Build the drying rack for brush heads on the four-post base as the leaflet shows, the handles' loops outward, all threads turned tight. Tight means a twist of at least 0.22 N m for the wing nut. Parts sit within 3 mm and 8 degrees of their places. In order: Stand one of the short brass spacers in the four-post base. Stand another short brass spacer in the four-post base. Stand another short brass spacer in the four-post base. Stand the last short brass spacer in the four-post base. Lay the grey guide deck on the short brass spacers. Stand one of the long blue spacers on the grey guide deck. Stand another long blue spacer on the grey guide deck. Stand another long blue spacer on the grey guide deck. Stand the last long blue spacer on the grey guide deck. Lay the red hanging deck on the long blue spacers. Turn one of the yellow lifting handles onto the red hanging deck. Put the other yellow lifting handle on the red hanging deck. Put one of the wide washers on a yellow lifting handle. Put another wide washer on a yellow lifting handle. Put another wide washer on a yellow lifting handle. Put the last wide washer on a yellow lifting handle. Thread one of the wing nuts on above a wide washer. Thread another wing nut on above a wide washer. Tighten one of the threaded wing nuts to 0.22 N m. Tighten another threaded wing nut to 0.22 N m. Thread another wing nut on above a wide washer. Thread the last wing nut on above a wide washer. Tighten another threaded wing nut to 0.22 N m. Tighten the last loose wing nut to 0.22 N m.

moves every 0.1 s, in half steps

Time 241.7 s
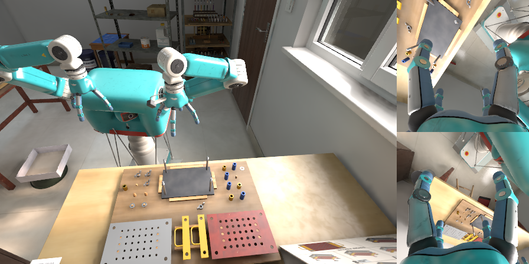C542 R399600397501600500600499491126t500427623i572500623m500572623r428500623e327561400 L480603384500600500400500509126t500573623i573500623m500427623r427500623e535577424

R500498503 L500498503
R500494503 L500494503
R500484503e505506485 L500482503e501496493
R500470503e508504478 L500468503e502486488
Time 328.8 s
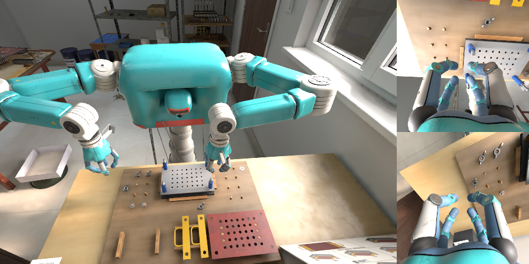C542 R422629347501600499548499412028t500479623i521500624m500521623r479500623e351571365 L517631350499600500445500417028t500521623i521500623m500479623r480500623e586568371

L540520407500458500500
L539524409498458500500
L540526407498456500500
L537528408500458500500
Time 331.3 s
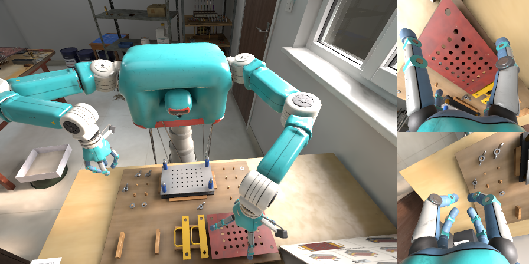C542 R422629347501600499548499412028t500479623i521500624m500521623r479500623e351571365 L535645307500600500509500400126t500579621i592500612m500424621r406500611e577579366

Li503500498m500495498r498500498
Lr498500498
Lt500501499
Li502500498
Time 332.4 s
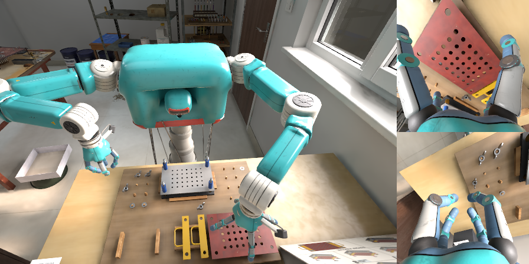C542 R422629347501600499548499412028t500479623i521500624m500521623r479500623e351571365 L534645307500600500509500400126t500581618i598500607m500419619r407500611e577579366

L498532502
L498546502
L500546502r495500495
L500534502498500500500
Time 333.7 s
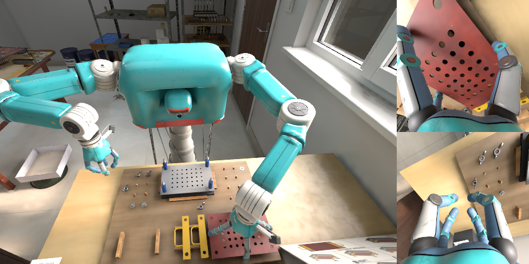C542 R422629347501600499548499412028t500479623i521500624m500521623r479500623e351571365 L534656307500600499509499400126t500570623i596500608m500429622r405500610e575586365

Lt500481504i496500504m500529505r501500501
Lt500468503i495500504m500546502r504500503
Lt500465502i495500504m500550500r507500505
Li495500504m500550500r506500505
Li495500504r505500504
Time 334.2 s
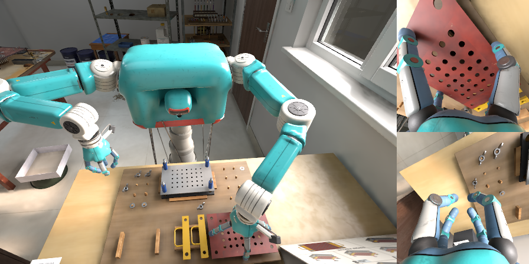C542 R422629347501600499548499412028t500479623i521500624m500521623r479500623e351571365 L534656307500600499509499400124t500568624i592500612m500431623r407500612e575585366

Li495500504r505500504
Li495500504m500551499
hold
Li506500495r494500494
Li508500492r490500490
Li507500493r488500488
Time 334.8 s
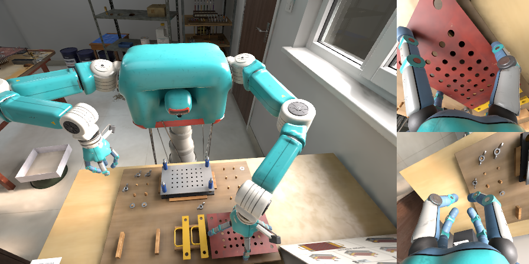C542 R422629347501600499548499412028t500479623i521500624m500521623r479500623e351571365 L534656307500600499509499400124t500568623i596500609m500431623r402500607e575585366

Li506500494r496500496
Li502500498r501500502
Li501500499r504500504
hold
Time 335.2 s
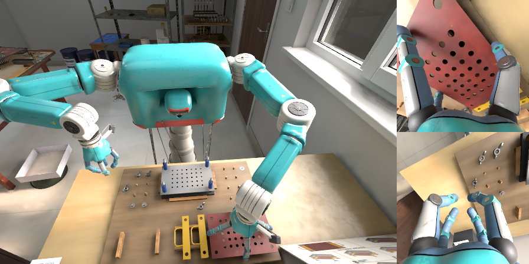C542 R422629347501600499548499412028t500479623i521500624m500521623r479500623e351571365 L534656307500600499509499400124t500568623i596500609m500431623r402500607e575585366

hold
hold
hold
L499470504
L495440509
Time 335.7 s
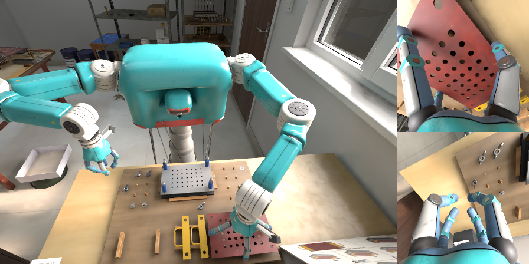C542 R422629347501600499548499412028t500479623i521500624m500521623r479500623e351571365 L534655308500600499509499400124t500568623i596500609m500431623r405500610e576584366

L479420523e510450499
L462420541
L448428555
L440442564
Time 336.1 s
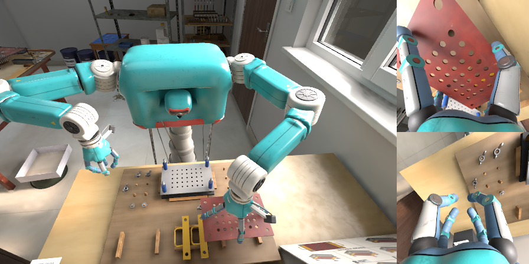C542 R421629347501600499548499412028t500479623i521500624m500521623r479500623e351571365 L527639315500600499509499400124t500568623i596500609m500431623r405500610e578574366

L436456570
L433464571
L431472575
L431480575
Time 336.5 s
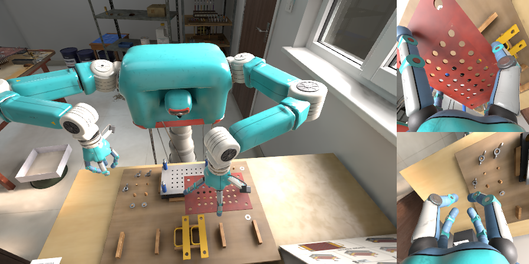C542 R422629347501600499548499412028t500479623i521500624m500521623r479500623e351571365 L512631331500600499509499400124t500568623i595500609m500431623r405500610e576569366

L431486575
L429490575502498502500
L429498575
L433504571500500500500
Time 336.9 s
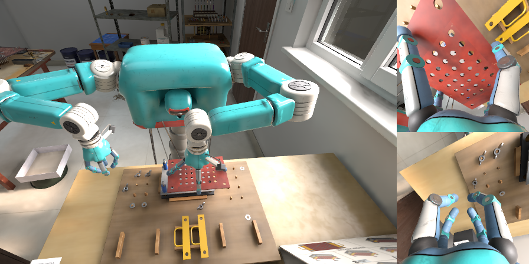C542 R422629347501600499548499412028t500479623i521500624m500521623r479500623e351571365 L498630347500600500510500401124t500568623i596500609m500431623r405500610e568568363

L447514557
L464522537
L483516520
hold
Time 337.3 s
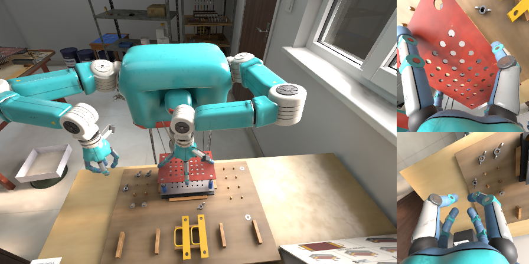C542 R422629347501600499548499412028t500479623i521500624m500521623r479500623e351571365 L489634356500600500510500400124t500568623i596500609m500431623r405500610e561570361

hold
hold
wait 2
L502498500
hold
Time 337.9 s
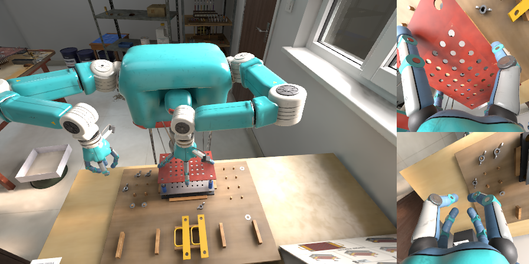C542 R422629347501600499548499412028t500479623i521500624m500521623r479500623e351571365 L490635356500600500510500400124t500568623i596500609m500431623r405500609e561570361

hold
hold
L500504502
L498512502500502500500
L498514502
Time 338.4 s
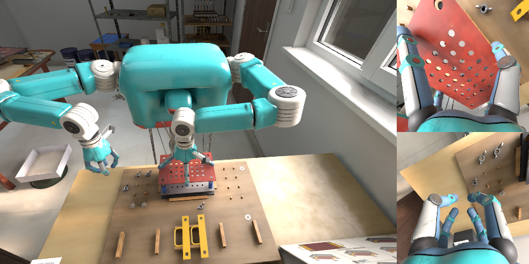C542 R422629347501600499548499412028t500479623i521500624m500521623r479500623e351571365 L489637356500600500509500400124t500568623i596500609m500431623r404500609e561571361

L500510500
L500510502
L498512502
L498512502
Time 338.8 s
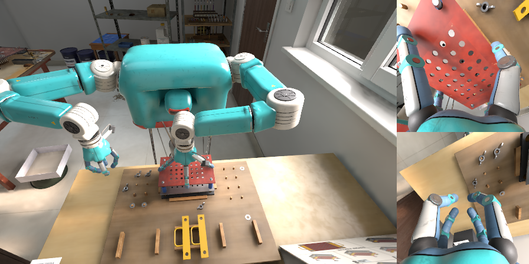C542 R421629347501600499548499412028t500479623i521500624m500521623r479500623e351571365 L489640355500600500509500400124t500568623i596500609m500431623r404500609e561573361

L500510500
L502506500
hold
L502496502
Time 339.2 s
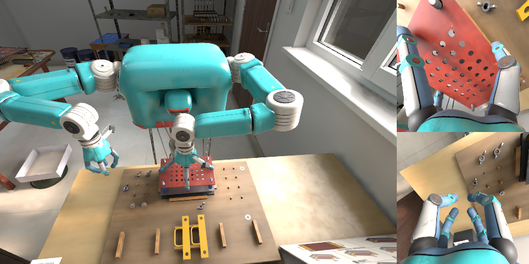C542 R422629347501600499548499412028t500479623i521500624m500521623r479500623e351571365 L489642355500600500509500400124t500568623i596500609m500431623r404500609e561574361

L501496504
L499498504
hold
L498498502
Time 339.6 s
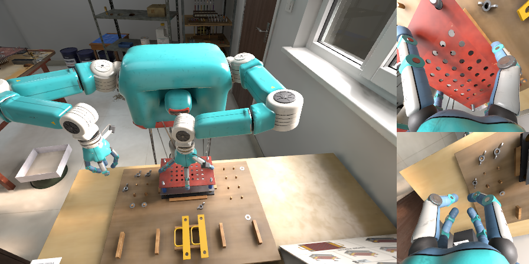C542 R422629347501600499548499412028t500479623i521500624m500521623r479500623e351571365 L489642356500600500509500400124t500568623i596500609m500431623r404500609e561574361

L498498502
L498502502
L500504500
L502502500
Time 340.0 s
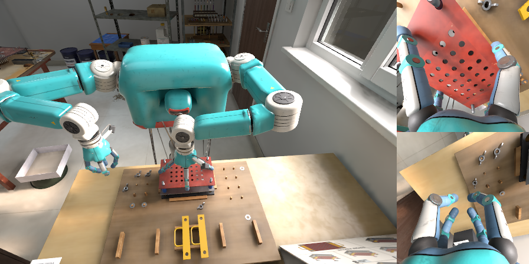C542 R422629347501600499548499412028t500479623i521500624m500521623r479500623e351571365 L489643355500600500509500400124t500568623i596500609m500431623r404500609e561575361

hold
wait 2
Lt500505499i501500499m500497499r499500499
Lt500514494m500486494
Lt500516493m500485493
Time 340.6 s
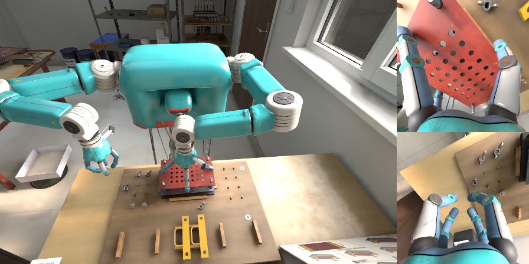C542 R422629347501600499548499412028t500479623i521500624m500521623r479500623e351571365 L489643355500600500509500400126t500576621i595500609m500425621r404500609e561575361

Lt500514493m500485493
L500498502i502500498m500494497r498500498
Lt500501500i504500496m500499500r497500497
Lt500498502m500502502r496500496
